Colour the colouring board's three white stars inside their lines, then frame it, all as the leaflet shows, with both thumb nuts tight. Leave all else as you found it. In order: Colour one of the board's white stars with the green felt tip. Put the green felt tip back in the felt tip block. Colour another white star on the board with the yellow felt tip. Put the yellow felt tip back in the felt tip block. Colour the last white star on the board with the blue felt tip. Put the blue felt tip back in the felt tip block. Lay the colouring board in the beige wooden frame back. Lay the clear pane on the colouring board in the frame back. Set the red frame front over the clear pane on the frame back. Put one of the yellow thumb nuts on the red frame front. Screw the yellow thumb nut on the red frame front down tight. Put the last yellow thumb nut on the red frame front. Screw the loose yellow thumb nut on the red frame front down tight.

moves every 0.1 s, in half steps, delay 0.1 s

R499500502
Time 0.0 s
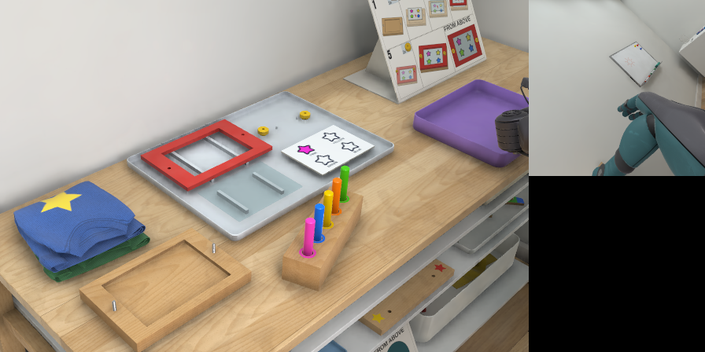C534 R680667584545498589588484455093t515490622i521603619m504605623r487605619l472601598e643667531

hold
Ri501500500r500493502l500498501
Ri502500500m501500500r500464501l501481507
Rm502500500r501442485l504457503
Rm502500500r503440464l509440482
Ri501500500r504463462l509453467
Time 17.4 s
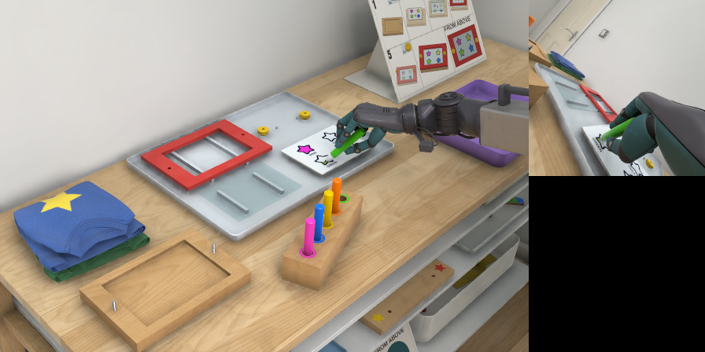C534 R551695563444582513420443516011t514534622i521559622m504559623r491531578l482532570e615662537

R480494508
R466500514
R474506511
R493508505
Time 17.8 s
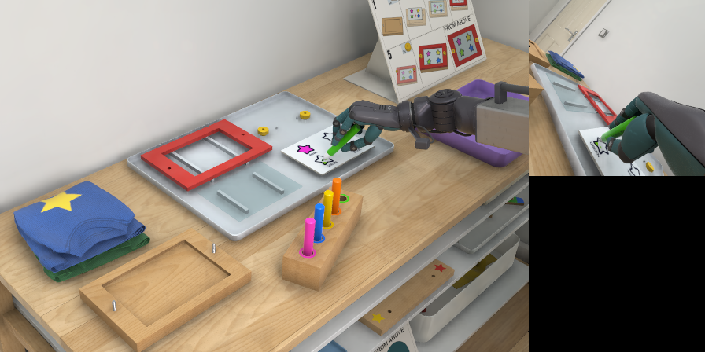C534 R547694565444582513420443516011t514534622i521559622m504559623r491531578l482532570e612661538

R510504498
R520502497
R525502495
R524500497
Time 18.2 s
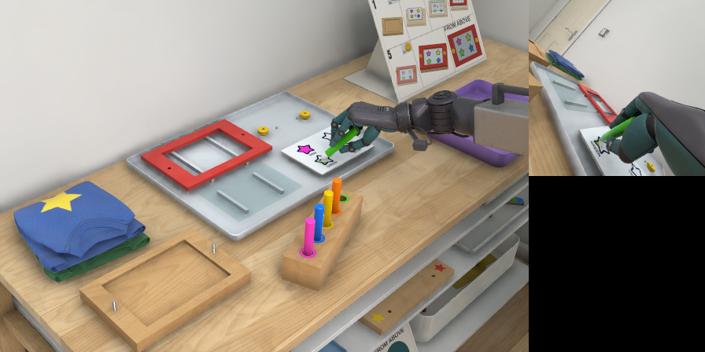C534 R548695564444582513420443516011t514534622i521559622m504559623r491531578l482532570e613662538

R514496498
R502492501
R480494508
R466500514
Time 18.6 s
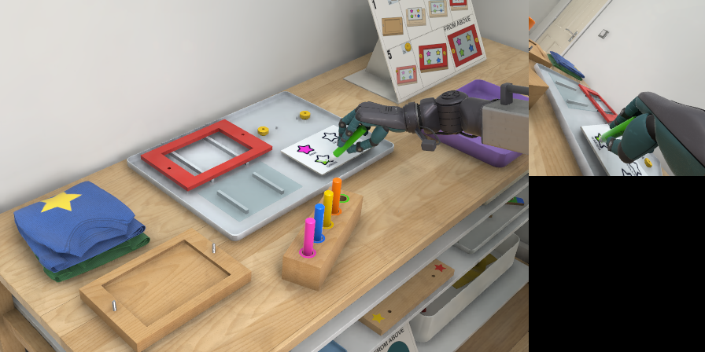C534 R551694564444582513420443516011t514534622i521559622m504559623r491531578l482532570e616661537

R474506511
R491508504
R510504498
R520502497
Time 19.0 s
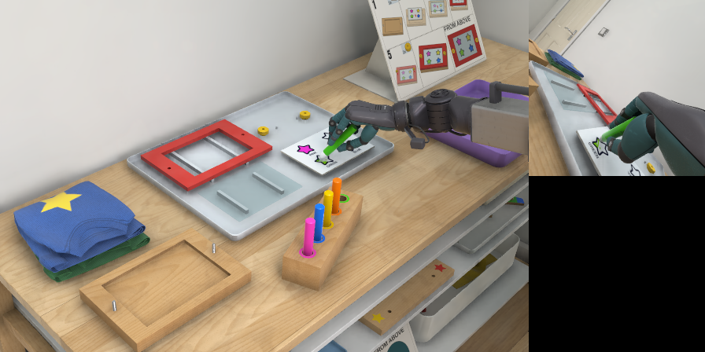C534 R546694566444582513420443516011t514534622i521559622m504559623r491531578l482532570e611662539

R524502497
R522500496
R514496498
R506492501
